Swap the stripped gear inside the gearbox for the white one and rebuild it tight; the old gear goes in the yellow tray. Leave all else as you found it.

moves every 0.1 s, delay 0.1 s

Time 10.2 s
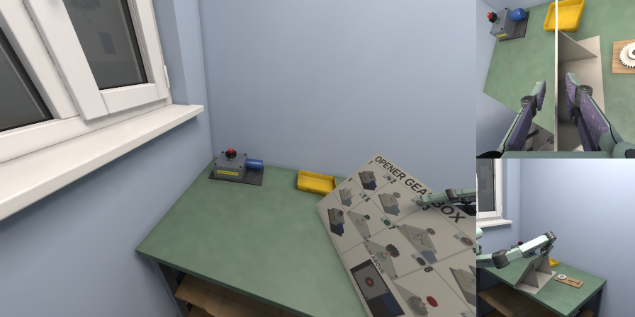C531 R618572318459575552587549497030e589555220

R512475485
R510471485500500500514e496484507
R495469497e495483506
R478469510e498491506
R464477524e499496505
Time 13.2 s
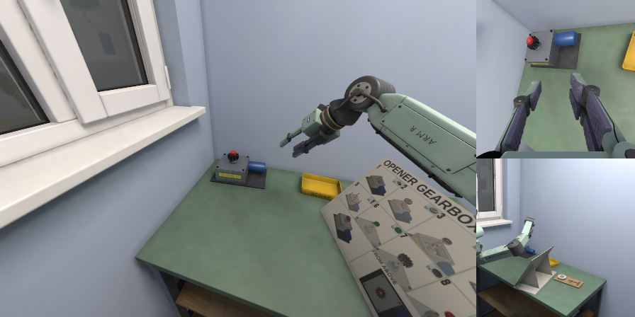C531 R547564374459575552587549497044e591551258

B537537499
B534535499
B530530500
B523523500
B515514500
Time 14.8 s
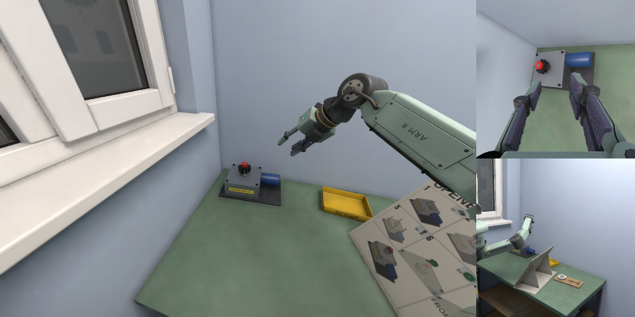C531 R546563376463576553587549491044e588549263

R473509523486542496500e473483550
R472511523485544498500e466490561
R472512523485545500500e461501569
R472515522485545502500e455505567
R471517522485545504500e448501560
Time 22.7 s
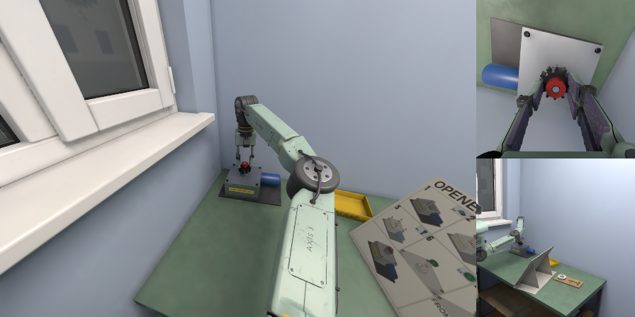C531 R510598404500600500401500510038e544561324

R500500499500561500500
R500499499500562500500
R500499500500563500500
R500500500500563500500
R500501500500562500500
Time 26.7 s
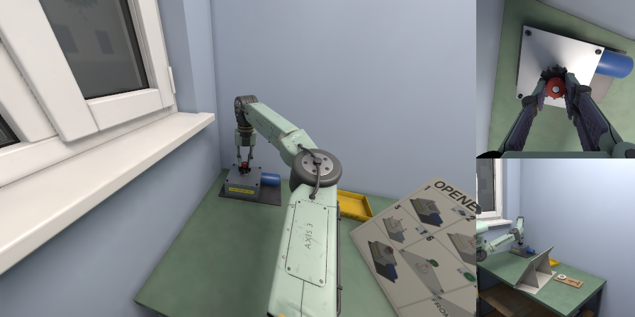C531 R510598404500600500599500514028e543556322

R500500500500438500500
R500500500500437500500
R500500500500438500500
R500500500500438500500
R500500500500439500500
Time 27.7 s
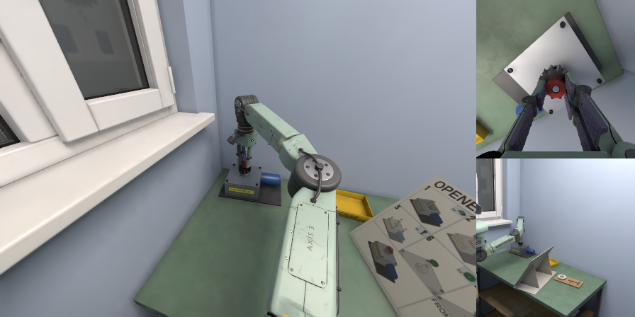C531 R510598404500600500428500570028e544560323

R500500500500441500510
R500500500500462500500
R500500500500483500500
hold
hold
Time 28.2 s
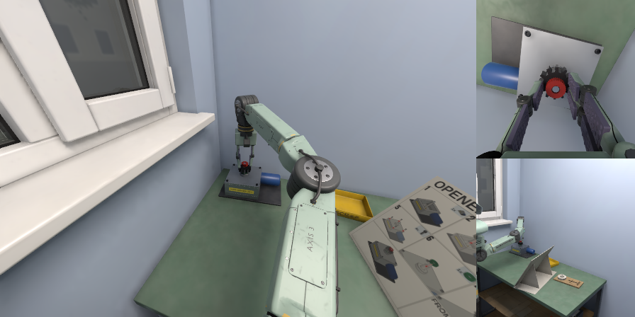C531 R510598404500600500400500498038e544561324

R500500500500525500500
R500500500500550500500
R500500500500561500500
R500499500500561500500
R500499499500562500500
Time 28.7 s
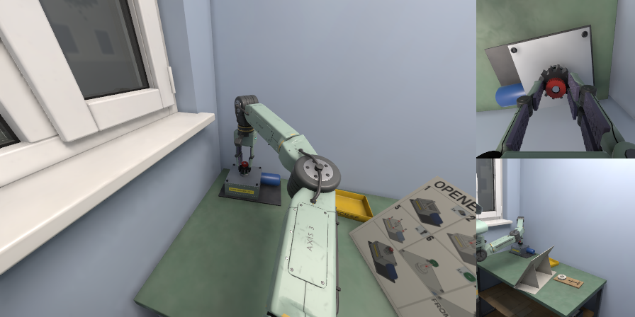C531 R510598404500600500414500551038e544560323

R500500499500562500500
R500501500500563500500
R500500501500562500500
R500500500500562500500
R500500500500562500500
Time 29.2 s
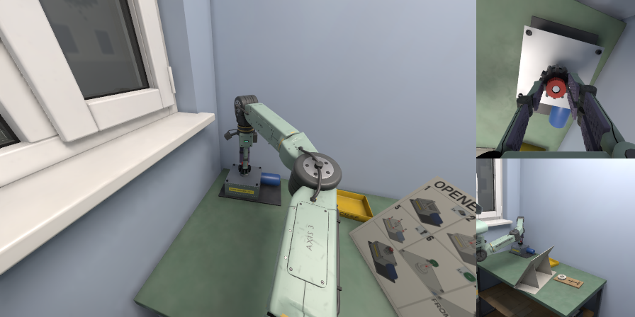C531 R510598404500600500508500600038e544558323

R500500500500562500500
R500500500500562500500
R500500500500563500500
R500500500500561500500
R500500500501562500500
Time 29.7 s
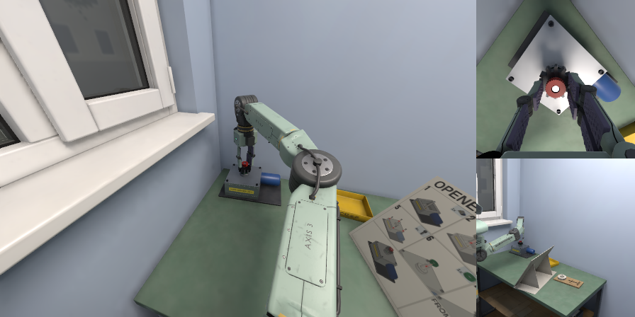C531 R510598404500600500593500536038e543556322

R499499500501562500500
R500499500500563500500
R500500501500562500500
R500500501500562500500e499499500
R500500500500561500500
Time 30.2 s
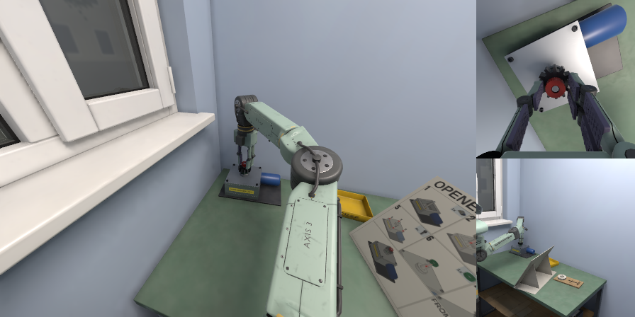C531 R510598404500600500573500432038e543554322

R500500500500562500500
R501500500500561500500
R500500500500563500500
R501500500500559500462
R500500500500537500500
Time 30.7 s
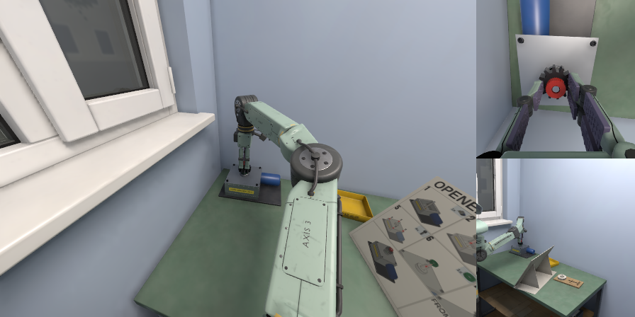C531 R510598404500600500471500404038e542552321

R500500500500517500500
hold
R500500500
hold
hold
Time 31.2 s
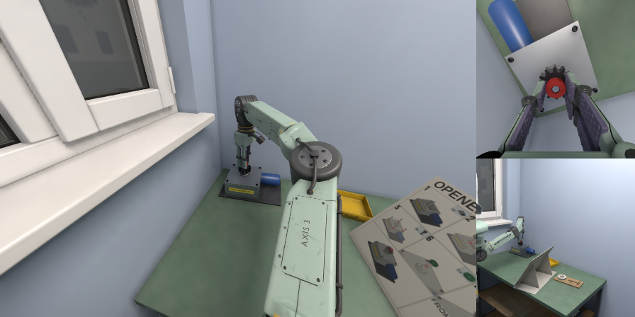C531 R510598404500600500440500420029e542551321

hold
hold
R500500500500475500500
R500500500500451500500
R500500500500440500500
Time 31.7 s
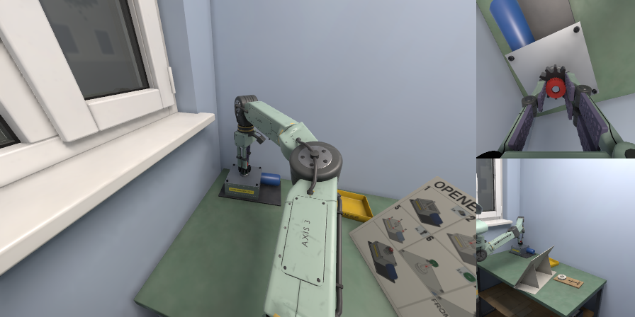C531 R510598404500600500451500413028e542551321

R500500500500438500500
R500500500500438500500
R500500500500438500500
R500500500500437500500
R500500500500438500500
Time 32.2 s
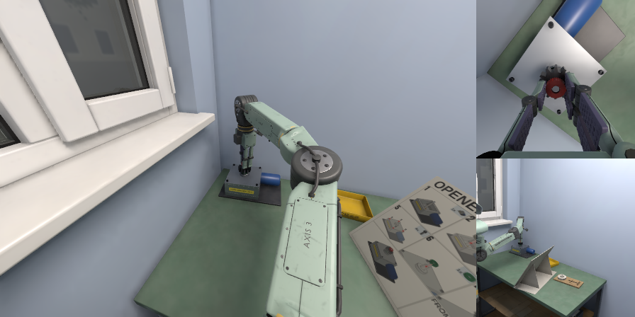C531 R510598404500600500546500411028e543554322

R500500500500438500500
R500500499500438500500
R500500499500438500500
R500500499500438500500
R500500499500439500500
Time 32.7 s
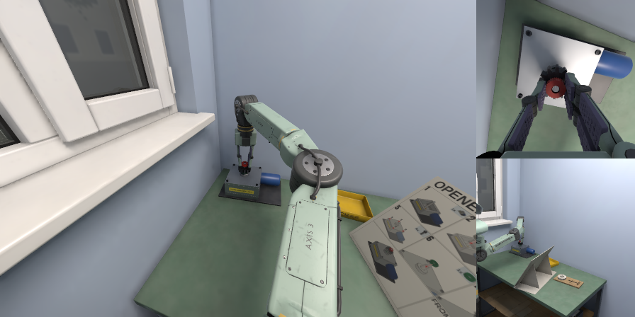C531 R510598404500600500599500514028e544556322

R500500499499437500500
R500500499499438500500
R500500499500438500500
R500500500500439500500
R501500500500437500500
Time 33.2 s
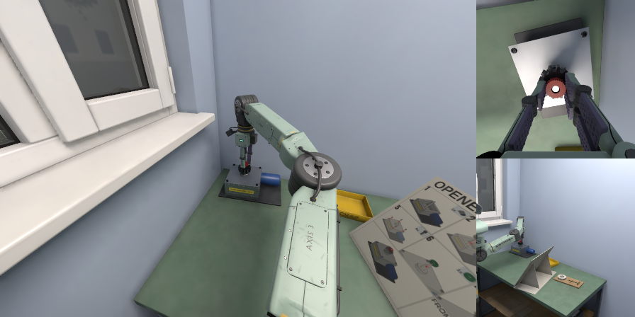C531 R510597404500600500532500595028e544559323

R501500500500438500500
R501500500500438500500
R500500500500438500500
R500500500500439500500
R500500500500438500500
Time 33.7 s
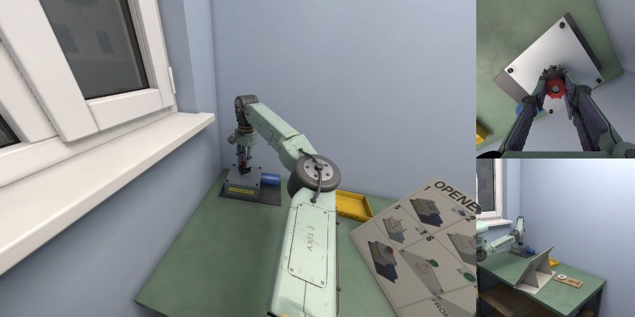C531 R510597404500600500429500570028e544560323

R500500500500442500510
R500500500500461500500
R500500500500484500500
R500500500500496500500
hold
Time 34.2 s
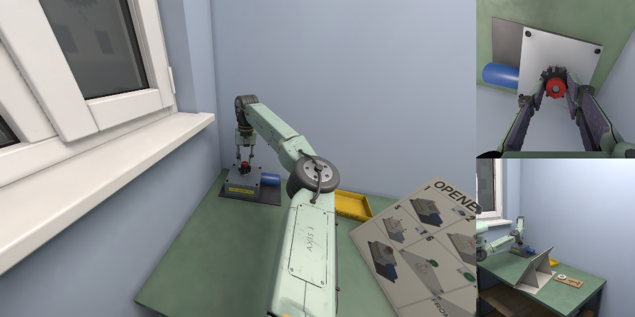C531 R510597404500600500400500498038e544561324

hold
hold
hold
R500500500500525500500
R500500500500550500500
R500500500500561500500
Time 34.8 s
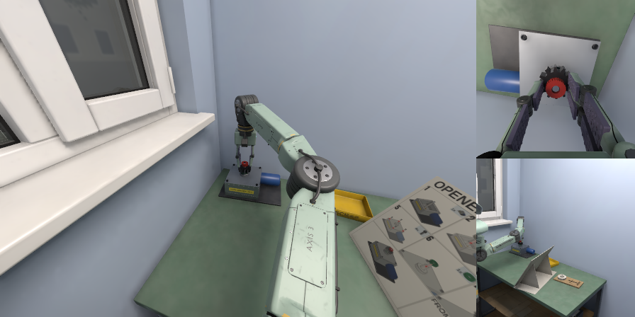C531 R510597404500600500402500520038e544561324

R500500500500562500500
R500500500500562500500
R500499499500562500500
R500500499500562500500
R500500500500562500500
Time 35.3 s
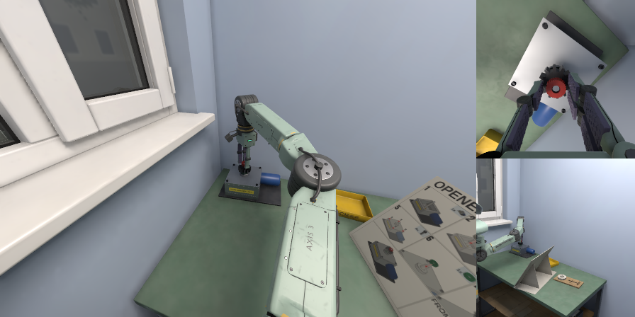C531 R510597404500600500465500594038e544559323

R500500501500563500500
R500500500500562500500
R500500500500562500500
R500500500500562500500
R500500500500562500500
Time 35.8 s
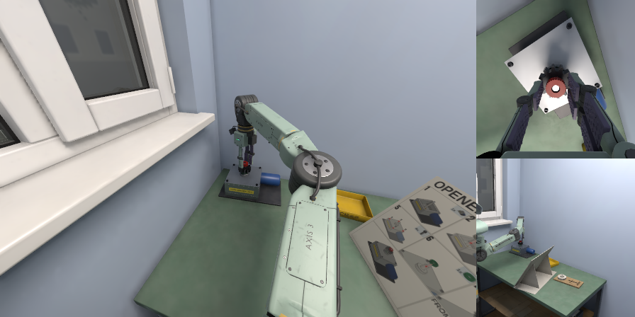C531 R510597404500600500576500565038e544557323

R499500500500562500500
R499500500500563500500
R500500500500562500500
R500500500500563500500
R501500500500563500500
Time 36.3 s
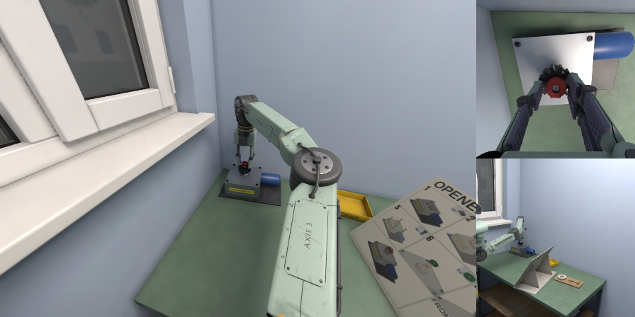C531 R510597404500600500592500460038e543555322

R500500501500561500500
R500499500500561500500
R500499500500563499500
R500500500500561499500
R500500500500562500500e499498499
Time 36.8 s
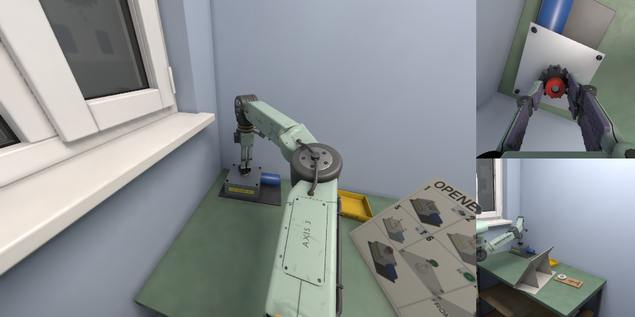C531 R510597404500600500504500400038e542552321

R500500500500558500462
R501500500500538500500
R500500500500516500500
hold
hold
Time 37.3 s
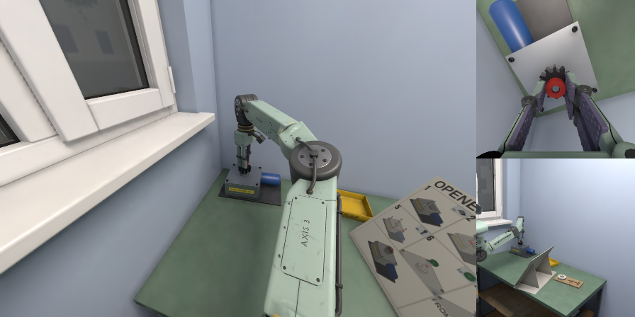C531 R510597404500600500440500420029e542550321

hold
hold
R500500500500475500500
R500500500500450500500
R500500500500439500500
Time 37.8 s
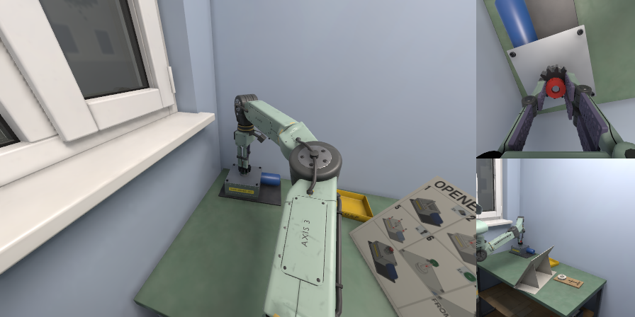C531 R510597404500600500450500413028e542551321

R500500500500438500500
R500500500500437500500
R500500500500438500500
R500500500500439500500
R500500500500438500500
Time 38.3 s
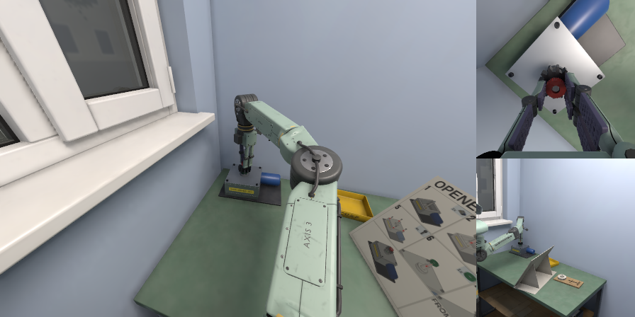C531 R510597404500600500565500424028e543554322

R500500499500438500500
R500500499500438500500
R500500499499439500500
R500500499499437500500
R500500499500437500500
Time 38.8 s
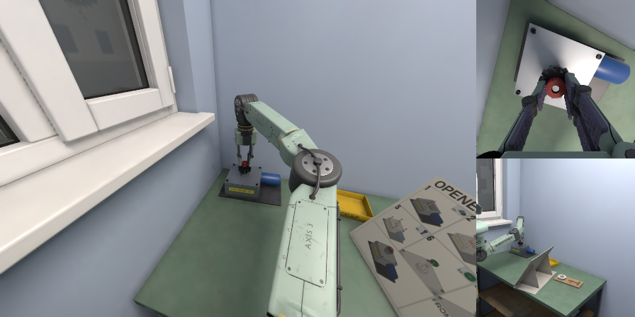C531 R510597404500600500597500524028e543556322

R500500499500437500500
R500500499500439500500
R500500499500438500500
R501500499500437500500
R501500500500437500500
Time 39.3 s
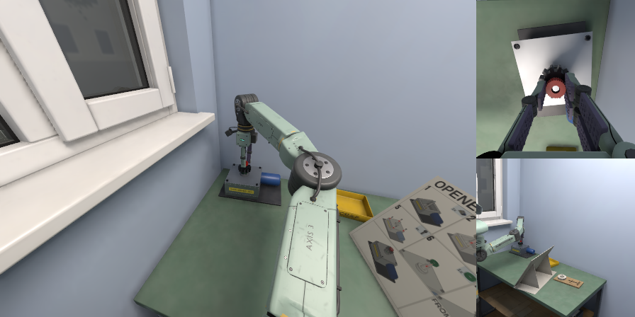C531 R510597404500600500520500598028e544558323

R501500500500439500500
R501500500500437500500
R501500500500437500500
R501500500500438500500
R500500500500439500500
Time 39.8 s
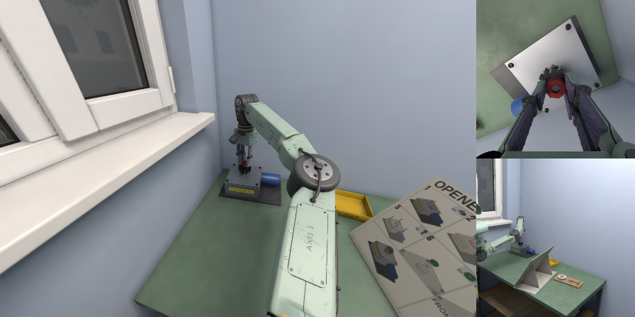C531 R510597404500600500421500562028e544560323

R500500500500441500510
R500500500500461500500
R500500500500484500500
R500500500500496500500
hold
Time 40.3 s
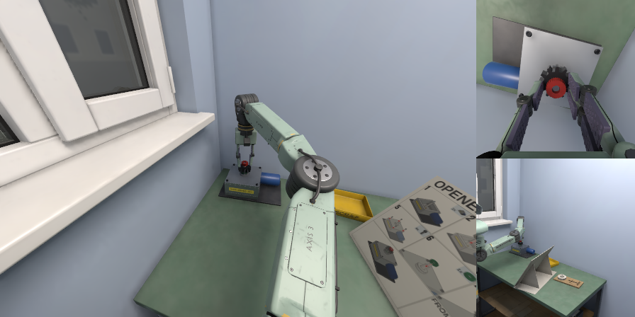C531 R510597404500600500400500498038e544561324

hold
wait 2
R500500500500525500500
R500500500500550500500
R500500500500561500500
R500500500500561500500
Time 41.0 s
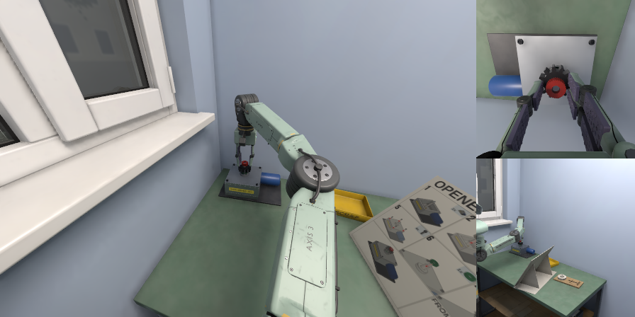C531 R510597404500600500405500532038e544560324

R500500500500561500500
R500500500500562500500
R500500500500562500500
R500500500500562500500
R499500500500562500500
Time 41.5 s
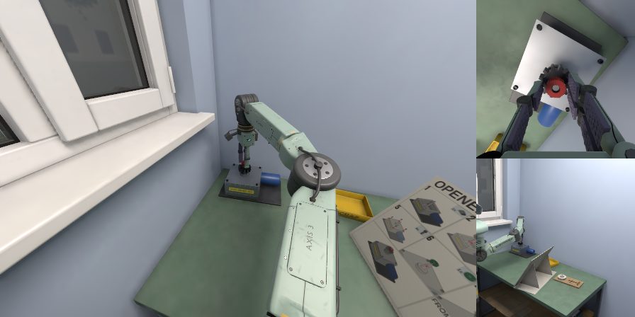C531 R510597404500600500486500599038e544559323

R500500500500561500500
R500500500500561500500
R500500500500562500500
R500500500500563500500
R500500500500562500500
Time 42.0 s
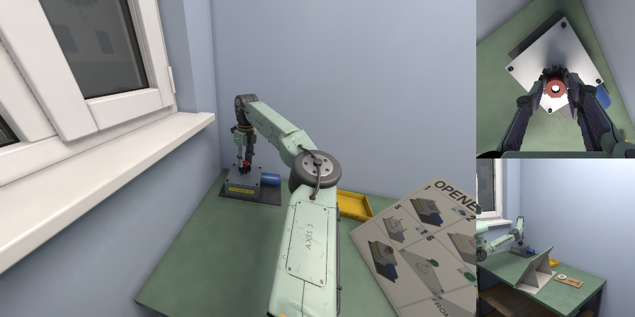C531 R510597404500600500583500556038e543557323

R500499500500561500500
R500500500500562500500
R499500500500563500500
R500500500500563500500
R500500500500563500500
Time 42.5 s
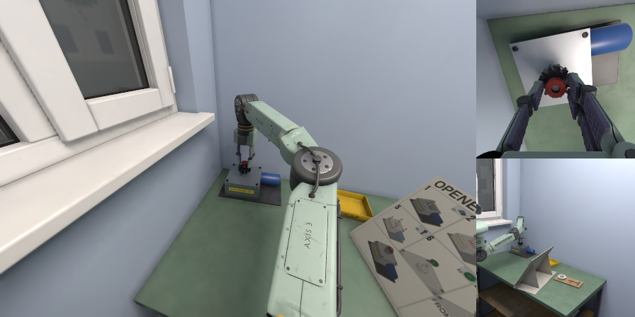C531 R510597404500600500587500451038e543554322

R500500500500562500500
R500500500500561500500
R500500500500562500500e499497500
R501500500500562500500
R500500500500558500462
